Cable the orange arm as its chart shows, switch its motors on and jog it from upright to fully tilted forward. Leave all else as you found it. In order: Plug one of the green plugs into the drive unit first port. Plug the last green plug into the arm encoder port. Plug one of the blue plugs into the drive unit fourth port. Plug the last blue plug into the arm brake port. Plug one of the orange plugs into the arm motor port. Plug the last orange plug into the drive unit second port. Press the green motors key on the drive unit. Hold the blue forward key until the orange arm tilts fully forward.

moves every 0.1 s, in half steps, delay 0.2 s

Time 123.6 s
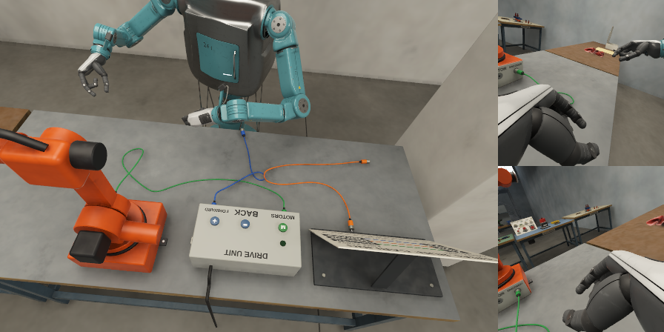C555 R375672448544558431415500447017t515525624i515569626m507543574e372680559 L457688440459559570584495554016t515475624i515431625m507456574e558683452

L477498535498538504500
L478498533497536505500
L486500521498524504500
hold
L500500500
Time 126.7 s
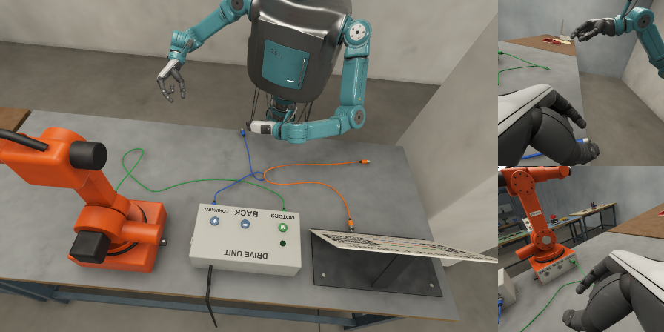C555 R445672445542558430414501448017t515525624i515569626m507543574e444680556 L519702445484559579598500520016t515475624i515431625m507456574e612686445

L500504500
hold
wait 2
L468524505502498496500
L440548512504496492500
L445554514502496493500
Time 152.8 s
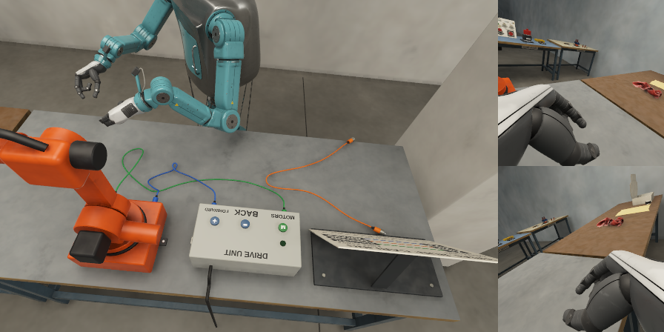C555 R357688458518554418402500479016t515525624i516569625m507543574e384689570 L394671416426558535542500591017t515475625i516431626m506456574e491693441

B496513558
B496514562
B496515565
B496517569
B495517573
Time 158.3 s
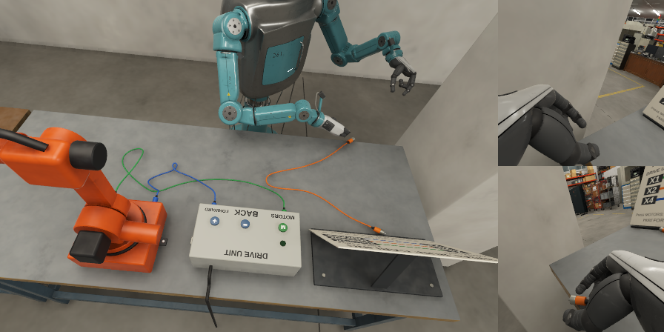C555 R616706449567556549559500419016t515525624i516569625m507543574e495691449 L664671471470558424407500536017t515475625i516431626m506456574e633693567

hold
hold
R527526486504502502500
R550552472507502505500
R545556476505502503500
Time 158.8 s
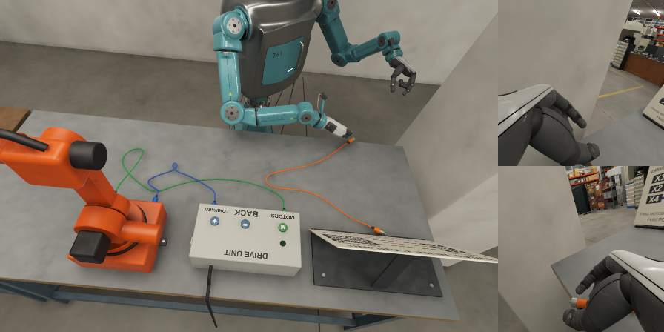C555 R617707448566556550560501420016t515525624i516569625m507543574e497689447 L664671471470558424407500536017t515475625i516431626m506456574e633693567

R524544485
R508534494
R503526497
R500516500
R500506500
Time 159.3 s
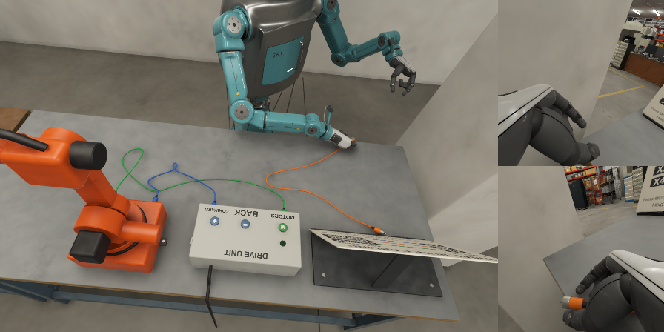C555 R625718444566555551559504419016t515525624i516569625m507543574e506688448 L664671471470558424407500536017t515475625i516431626m506456574e633693567

hold
Rt500502500i499499500
R500502500501500502500t500504500i499497500
hold
Rt500504500i500496500
Rt500503500i500495500
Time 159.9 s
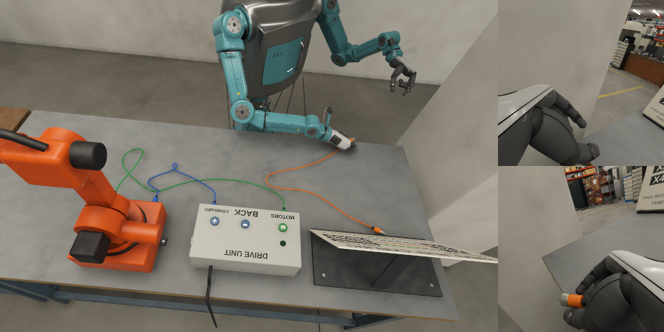C555 R625720444566555551559505419013t515528624i515568625m507543574e507689449 L664671471470558424407500536017t515475625i516431626m506456574e633693567

Rt500503500i500495500
Rt500503500i500495500
Rt499503500i500495500
Rt500503500i501494500
Rt501504499i501494498
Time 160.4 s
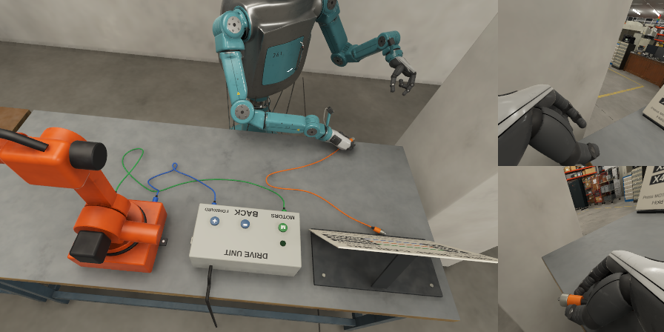C555 R625720444566555551559505419006t515532624i516562626m507543574e507688449 L664671471470558424407500536017t515475625i516431626m506456574e633693567

Rt502515495i503484494m500500497
Rt503525490i504476489
Rm500500497
Rt501516494i502485494m500500497
Ri503484494m500500497
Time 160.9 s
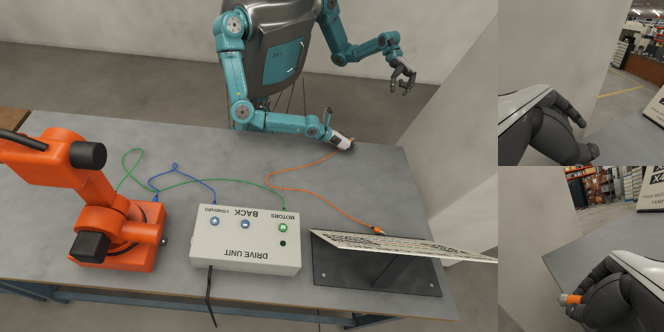C555 R625720444566555551559505419002t516534624i516559625m507544571e507689449 L664671471470558424407500536017t515475625i516431626m506456574e633693567

Rt502519493i503481492m500500497
Rt501512496i501488496m500500497
Rt502512496m500500497
Rt502515495i503485495m500500497
R499484498t502520493i503481493m500500497e498494491
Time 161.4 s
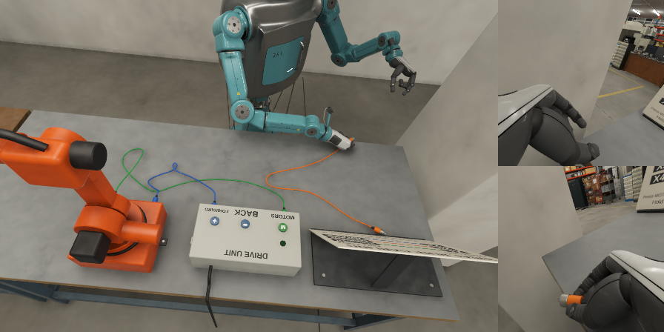C555 R625720444566555551559505419003t515533624i516559625m507544567e507688449 L664671471470558424407500536017t515475625i516431626m506456574e633693567

R499454498t503523491i504479491m500501498e495488484
R485434494500504500500t502516495i503485494m500501498e480492485
R456440487501512502500t502511497i501489496e457506494
R428456478504522502500t502512496i498488495e433516503
R409472471505528503500t503515495i501485494
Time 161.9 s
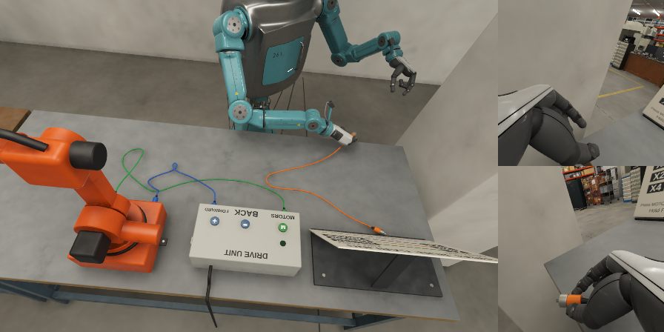C555 R622711443567556550557505418003t515534624i518560625m507545563e505687446 L664671471470558424407500536017t515475625i516431626m506456574e633693567

R399482468505530503500t503519493i503483493
R395486467505530503500t503521492i503480492
R397486465507530502500t503524490i503478490
R397488462507530502500t504526489i505475489e415496515
R399488458507530502500i501475488e416488514
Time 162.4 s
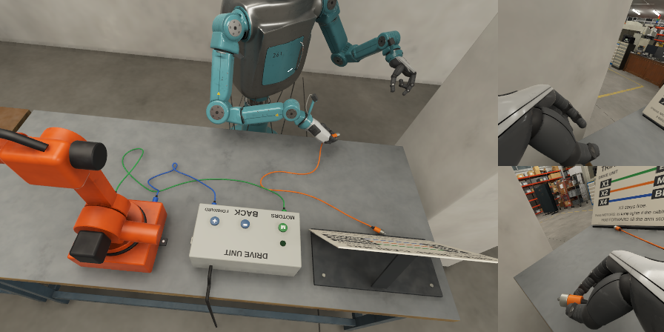C555 R598704435576556534534510407003t516534624i516559625m507545563e484691450 L664671471470558424407500536017t515475625i516431626m506456574e633693567

R401488454507530502500t505524490i495476488e420484513
R402490453507530502500i502474488e423480513
R404492452506530501500e426474514
R404492449506530501500e429470514
R405492446506530501500e432466514
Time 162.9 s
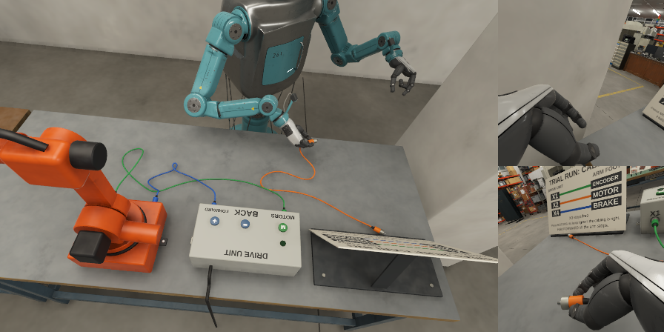C555 R572701423582555515507517402002t511535623i516559625m507545563e463689454 L664671471470558424407499536017t515475625i516431626m506456574e633693567

R406494448506530501500e435462515
R404494452506530501500e437458518
R402494456506530501500e438454522
R402494459507530499500e439452524
R400496460507530499500e443452528
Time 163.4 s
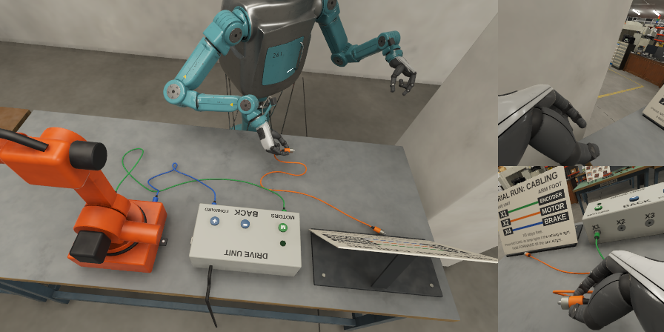C555 R547699410583555496481522404002t511535623i516559625m507545563e444679458 L664671471470558424407500536017t515475625i516431626m506456574e633693566

R398498464507530499500e448458534
R397498465504530499500e454466545
R397500468504530499500
R394500471504530499500
R393502473506530498500
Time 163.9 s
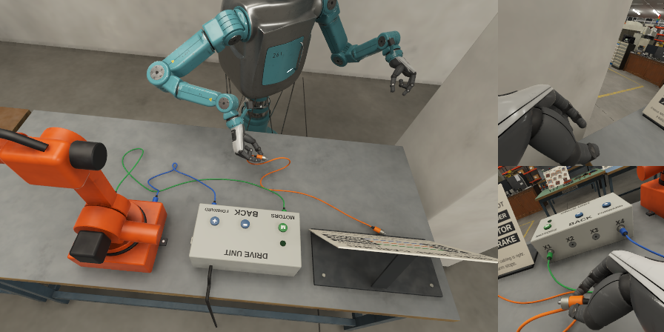C555 R520698400581555477457527414002t511535623i516559625m507545563e430667467 L664671471470558424407500536017t515475625i516431626m506456574e633693567

R393502476506532498500e481498559
R393502479506532498500e484498557
R394502483505532496500e489500556
R393502486505532496500t506522491i505476489e493502552
R392504487505534496500t505520493i504478491e497504547
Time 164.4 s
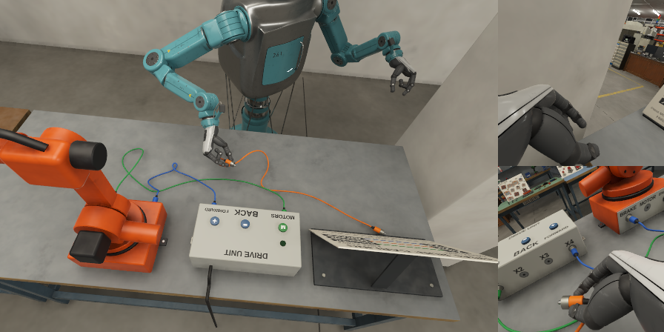C555 R492698393573554459437533430002t511535623i516559625m507545563e424665483 L664671471470558424407500536017t515475625i516431626m506456574e633693567

R395506488505534496500t504512496i502486495e499504540
R395506485505534496500e500504531
R395506482503532495500t504511497i502488496e501502523
R395506479503532495500e500502513
R397508475503532495500e503504503
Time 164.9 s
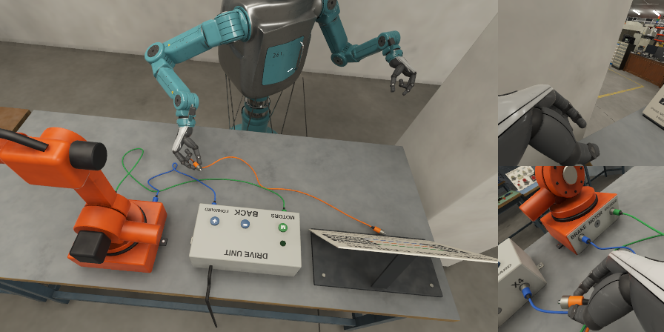C555 R463699389561554441420538453003t512534623i516559625m507545563e423666494 L664671471470558424407500536017t515475625i516431626m506456574e633693567

R398508472503532495500t502514496i502487495e502504493
R398508470502532496500t502512496i502488496e503504485
R401510467502532496500t502515495i503485495e502504477
R400510466502532496500t502518494i503483493e503502469
R413514463502532493500t502520493i503480492e506504459
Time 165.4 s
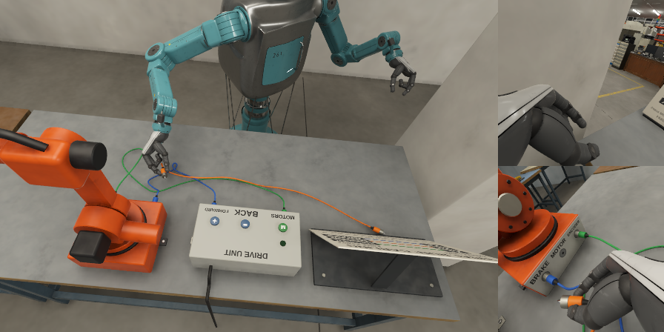C555 R436701382545552428413544478004t512533624i516559625m507545563e423666494 L664671471470558424407500536017t515475625i516431626m506456574e633693567

R433522456502534493500t503523491i503477490e511508450
R460534450501532494500t505526490i505475489
R483540447500530497500t505526489i502475488
R497532458500522497500t508525490
R501514479t510526490i503475488
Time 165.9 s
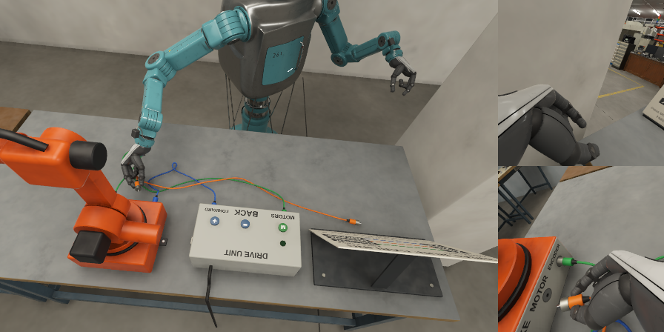C555 R417707371526551418413549503001t508535623i519558625m507545563e425668483 L664671471470558424407500536017t515475625i516431626m506456574e633693567

Rt510522492i501478490
Rt510515495i501485494
Rt509511497i499490496
hold
hold
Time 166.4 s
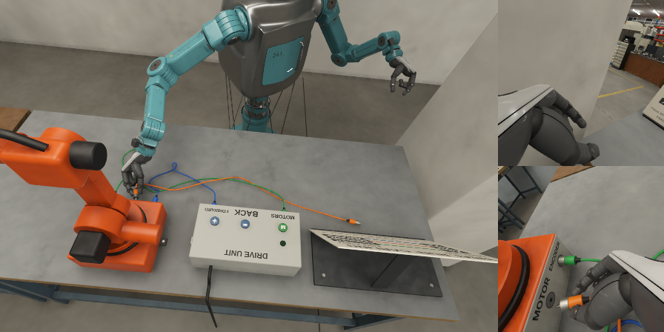C555 R417710366521551417414550509002t510534623i519558625m507545563e428670476 L664671471470558424407500536017t515475625i516431626m506456574e633693567

hold
hold
R501500492503500500500t501512496
R501498486506500501500
R501498486
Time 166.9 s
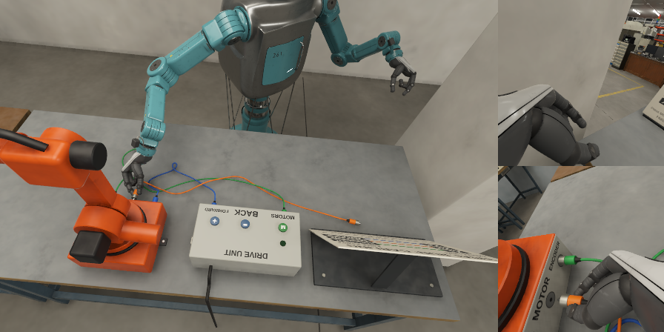C555 R417710366521551417414550509004t515533624i516560625m507545563e428670476 L664671471470558424407500536017t515475625i516431626m506456574e633693567

R501500489
R500500490
R498498488
R500498490t500512497i502488496
R502498490
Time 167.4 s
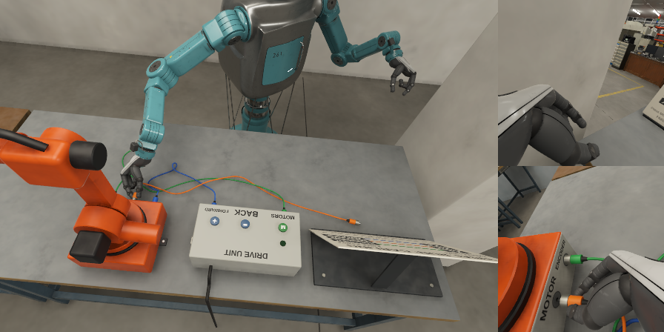C555 R417710363520553418414550511004t514533624i516560625m507545563e428668472 L664671471470558424407500536017t515475625i516431626m506456574e633693567

Rt501515496i503485495
Rt502518494i503482493
Rt503520493i504479492
Rt503522491i504477490
Rt504524490i504474488
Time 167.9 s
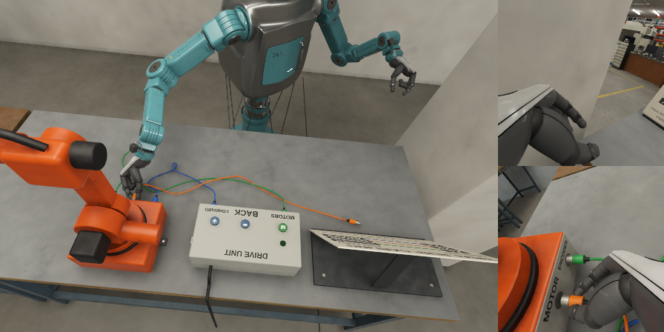C555 R417710362520554418414550511003t512534624i516560625m507545563e429668471 L664671471470558424407500536017t515475625i516431626m506456574e633693567

Rt504525489i502473487
hold
hold
R505496493
R508494488
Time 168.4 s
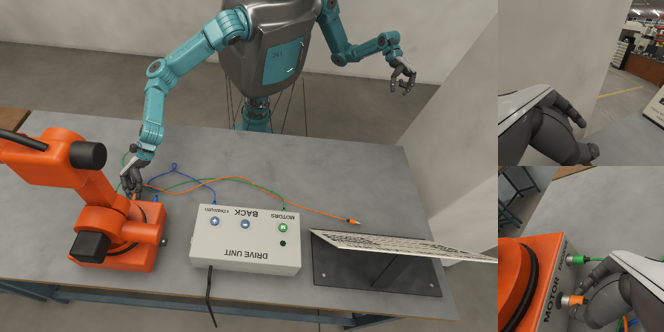C555 R417710362520554418414549511002t511535623i516560625m507545563e429668471 L664671471470558424407500536017t515475625i516431626m506456574e633693567

R509494485
R509494482
R508494481e500490484
R509494480
R508494481t506523490
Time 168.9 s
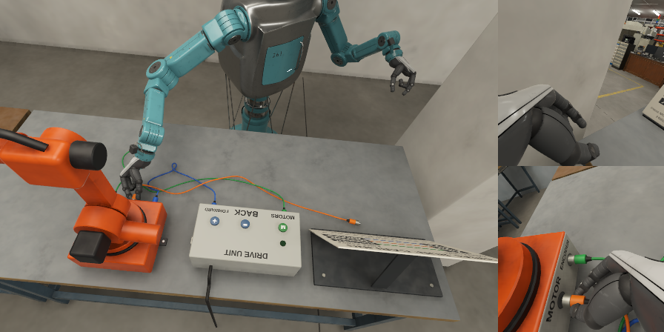C555 R417710361520554418414549512001t510536623i516561625m507545563e429668470 L664671471470558424407500536017t515475625i516431626m506456574e633693567

Rt508524490
hold
R508496488
R508496494
R506498501
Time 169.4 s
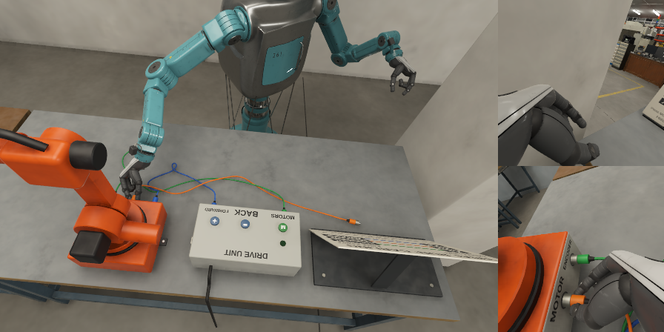C555 R417709360520554418414549512001t511536623i516561625m507545563e429667468 L664671472470558424407500536017t515475625i516431626m506456574e633693566

R503500503
R501500504
R501500504499500498500
Rt503525489
hold
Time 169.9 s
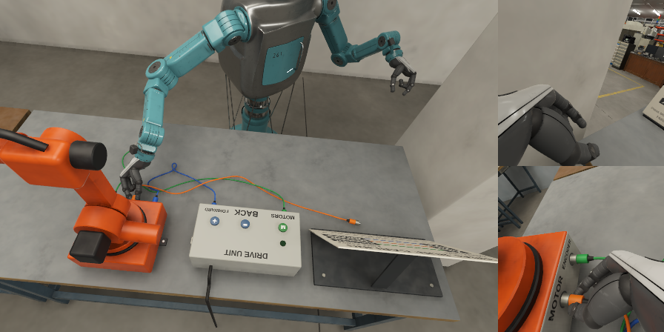C555 R417709361520553418414549511002t513536623i516561625m507545563e429667469 L664671471470558424407500536017t515475625i516431626m506456574e633693566

hold
Rt501513496i502485495
Rt501500500i500499500
Rt500499500i500501500
Rt500499500i500501500
Rt500499499i500502499
Rt500498500i500502500
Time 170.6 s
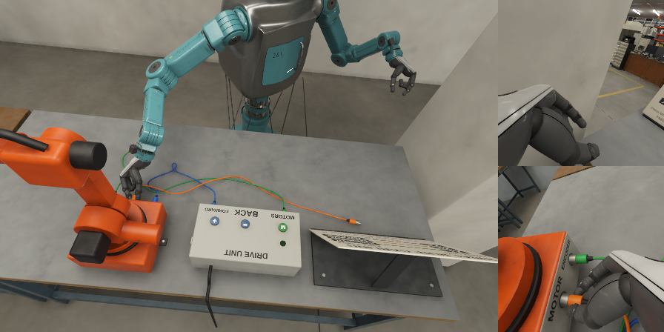C555 R417709361520553418414550511005t513533624i516562626m507545563e429667470 L664671471470558424407500536017t515475625i516431626m506456574e633693566

Rt501491500i500507500m500499504
Rt501492501i499506500m500499506
Rt501494501i499503500m499500507
Rm499500506
R496492511t501499500m500500502
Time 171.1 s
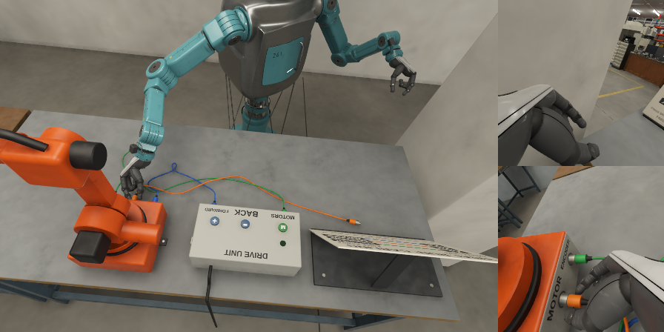C555 R417709361520553418414550511016t514526624i515569625m507544567e429667470 L664671471470558424407500536017t515475625i516431626m506456574e633693566

R491478530t501500500m500500502
R489464547500500503500m500500502
R490450554499500506500e480494552
R493438555502500509500m500500502e480488552
R494426556502500512500m500500502e482486548
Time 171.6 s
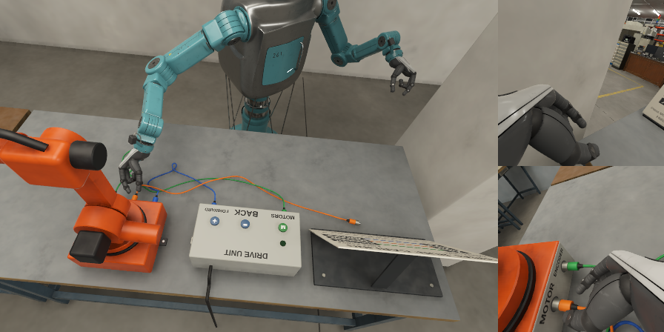C555 R416704368520553418413549511017t515524624i515569626m506544572e427668476 L664671471470558424407500536017t515475625i516431626m506456574e633693566

R497436544500500510500e488490539
R498468523
R500492503
hold
R500500500
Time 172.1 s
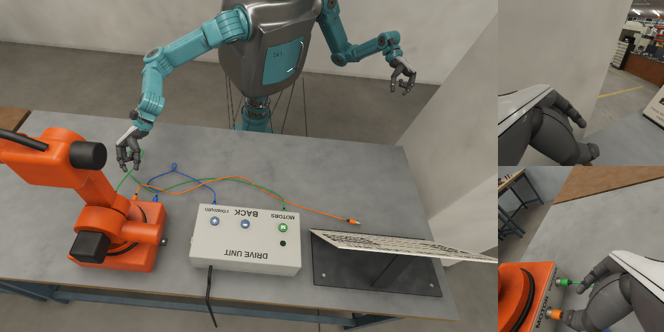C555 R415691378516555418410543511017t515524624i515569626m506543574e423665486 L664671471470558424407500536017t515475625i516431626m506456574e633693567

R507500499498498501500t500501500i500499500
R544496497499488506500
R585492493499480508500
R606490494498474510500e499492486
R610490493498474510500e498488481
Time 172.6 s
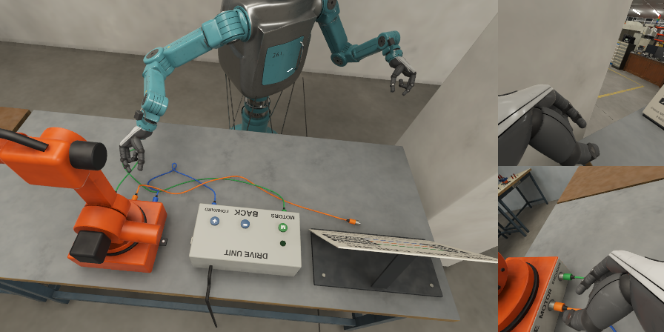C555 R421690378519555419409540506016t515525624i515569626m506543574e423665486 L664671471470558424407500536017t515475625i516431626m506456574e633693567

R609492494499472511500e500488474
R607490493496472511500e502488467
R609490491495474509500e502486462
R609490491495474509500e505482455
R607490493496472511500e508480450
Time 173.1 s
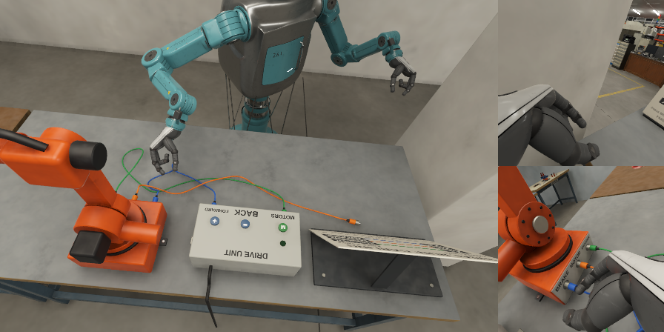C555 R449688376532556423406531484016t515525624i515569626m506543574e423663481 L664671471470558424407500536017t515475625i516431626m506456574e633693567

R609492494495472509500e511478444
R609492494496474508500e518494446
R607490493496474508500e531514446
R609488491494472508500e539526450
R610490493494472508500e540512444
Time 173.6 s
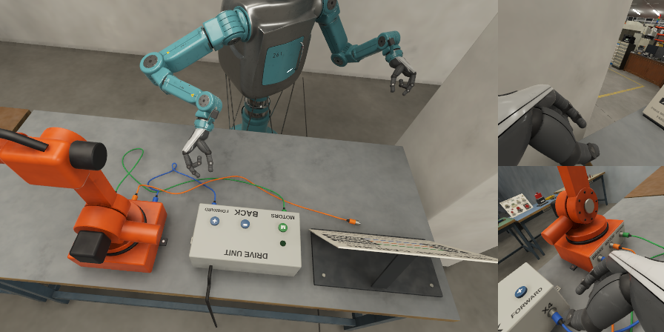C555 R478685374544556430410522461016t515525624i515569626m506543574e426659467 L664671471470558424407500536017t515475625i516431626m506456574e633693567

R610490493491474508500
R607492493491474508500
R607492493492474506500
R609492491492472506500
R612490492492472506500
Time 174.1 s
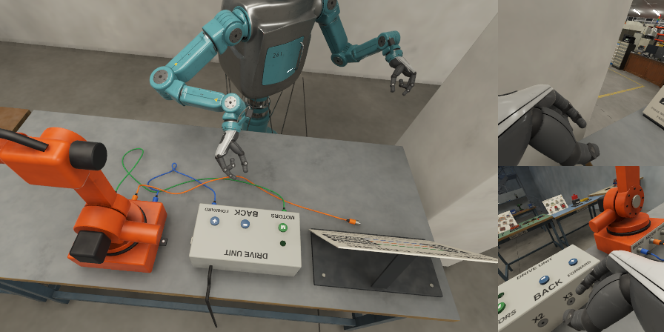C555 R507683372555556438421511440016t515525624i515569626m506543574e437663452 L664671471470558424407500536017t515475625i516431626m506456574e633693566

R610492493491472505500
R610492493491474505500e570530472
R603492494491476505500e567520474
R566494495494484502500
hold
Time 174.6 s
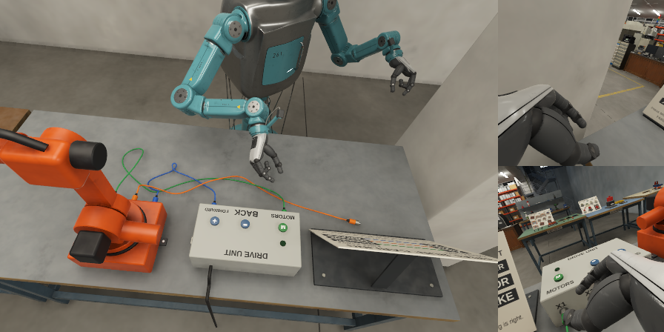C555 R536680370565555448437501423016t515525624i515569626m506543574e455673443 L664671471470558424407500536017t515475625i516431626m506456574e633693566

R500500500
hold
hold
B500500504
B500499516
B500499532
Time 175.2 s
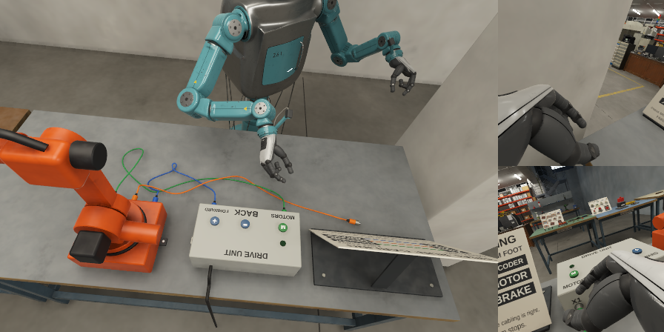C555 R542680369567555450441500419016t515525624i515569626m506543574e461675441 L664671471470558424407500536017t515475625i516431626m506456574e633693567

B501499547
B501498558
B501498565
B501498567
B501498564
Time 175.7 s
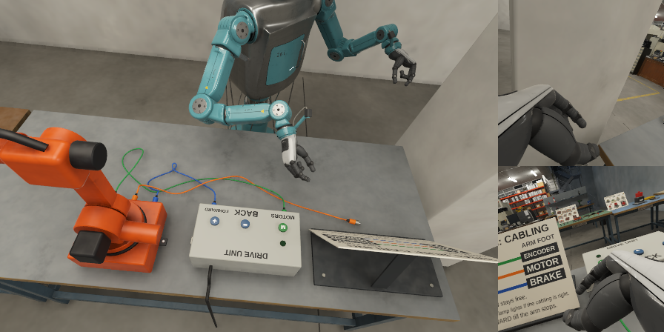C555 R565680372574554460452500412016t515525624i515569626m506543574e475675432 L673671490481558421403500524017t515475625i516431626m506456574e629693580

B501498556
B500499543
B500500528
hold
hold
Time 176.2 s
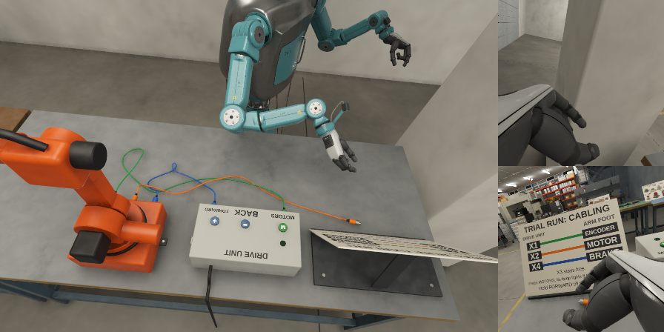C555 R602680383581555477472500404016t515525624i515569626m506543574e501675422 L681671522498558418400500502017t515475625i516431626m506456574e618693600

hold
hold
hold
hold
hold
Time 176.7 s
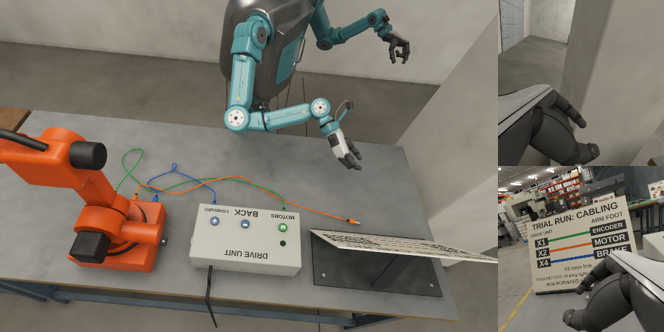C555 R605680385581554478474500403016t515525624i515569626m506543574e503675422 L681671525500558418400500500017t515475625i516431626m506456574e617693602

R500526474
R501552448
R501566435
R501564435
R499564436
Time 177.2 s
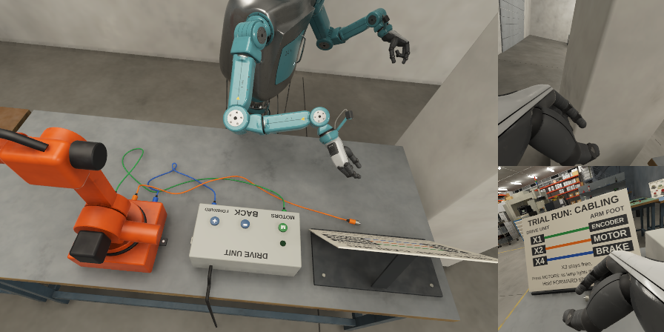C555 R605687378581555479474500403016t515525624i515569626m506543574e502676423 L681671525500558418400500500017t515475625i516431626m506456574e617693602

R499564436e514504501
R501564435
R502558439
R501538463
R500514487
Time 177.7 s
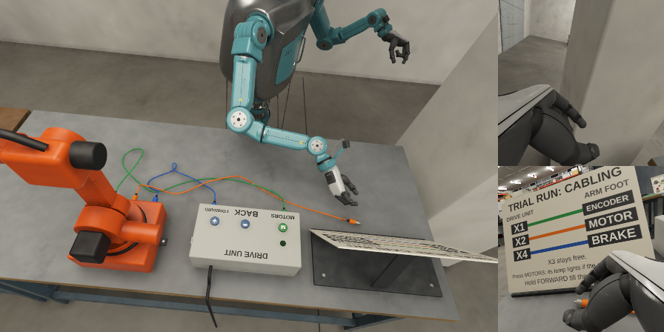C555 R605703361581555479475500403016t515525624i515569626m506543574e505677424 L681671525500558418400500500017t515475625i516431626m506456574e617693602

hold
hold
hold
R503528472506500498500
R505554447510500497500
R503558453
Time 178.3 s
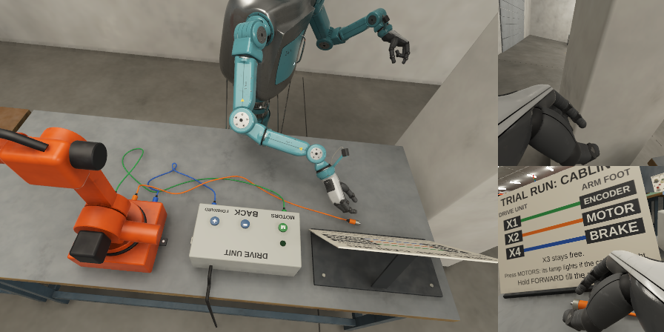C555 R605706358581554478474500403016t515525624i515569626m506543574e507678424 L681671525500558418400500500017t515475625i516431626m506456574e617693602

R501544476503502500500
R499532493
R500524497
R500516500
hold
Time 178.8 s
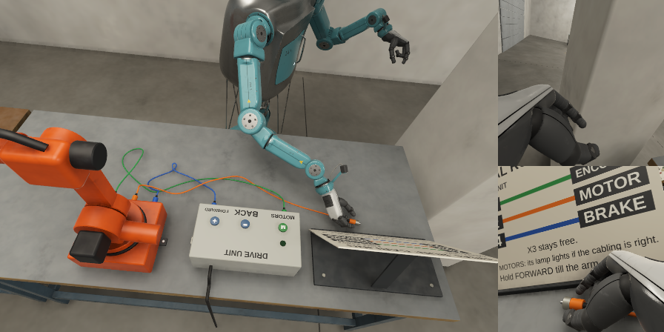C555 R606718350582554481474505404016t515525624i515569626m506543574e516679425 L681671525500558418400500500017t515475625i516431626m506456574e617693602

hold
Rt500503500i500496500
Rt500505500i500494500
Rt500505500i500494500
Rt500505500i500493500
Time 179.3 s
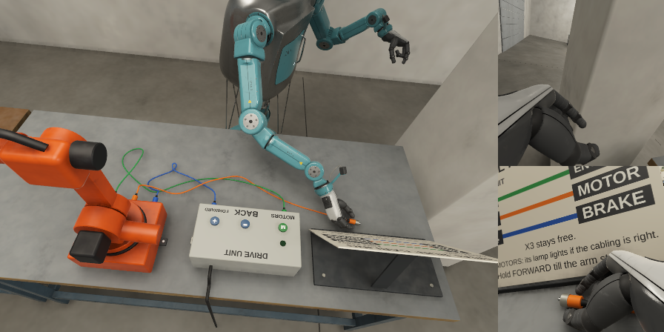C555 R606720350582554480474505404014t515527624i516567626m506543574e516680426 L681671525500558418400500500017t515475625i516431626m506456574e617693602

Rt500504500i500493500
Rt500504500i500492499
Rt500501500i500496499
Rt501511496i502487495m500500498
Rt502522492i504478491m500500497
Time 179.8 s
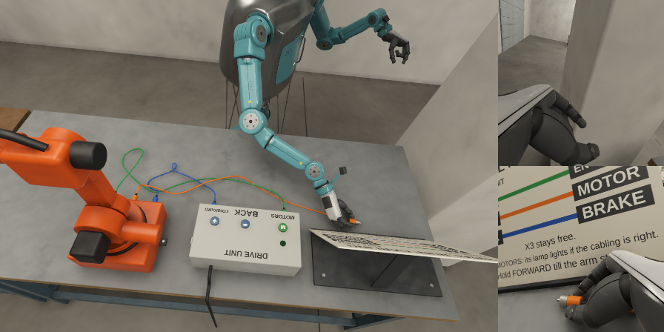C555 R606720350582554480474505404005t515531625i516560626m506543574e516680426 L681671525500558418400500500017t515475625i516431626m506456574e617693602

Rt503529488i505472487m500500497
Rt502522492i503479491m500500497
Rt501514496i501487495m500500497
Rt502513496i502488496m500500497
Rt502516495i503485495m500500497
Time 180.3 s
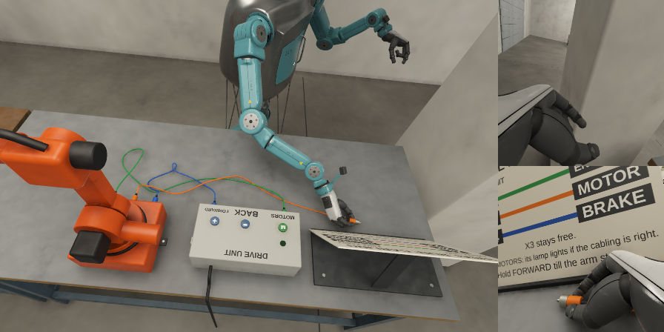C555 R606720350582554481474505404003t515532624i516558625m506544570e516680426 L681671525500558418400500500017t515475625i516431626m506456574e617693602

Rt502519493i503482493m500500497
Rt501513496i501487495m500500497
R499484498m500500497
R499454498t502514496i502486495m500500497e479478481
R488434502502504499500t502513496i502487496m500501498
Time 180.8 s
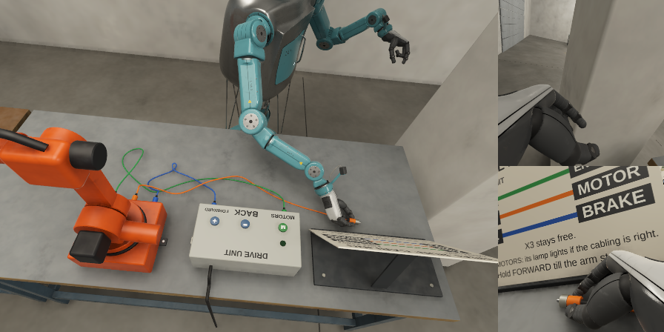C555 R606720350582555481474505404004t515532624i516558626m507544566e516680426 L681671525500558418400500500017t515475625i516431626m506456574e617693602

R472436507504512499500
R453450512509520498500m500501499
R439462514510528497500t502516495i503484494
R429470517510534497500t502519493i503481492
R424472518512536496500t503521492i504479491e453494502
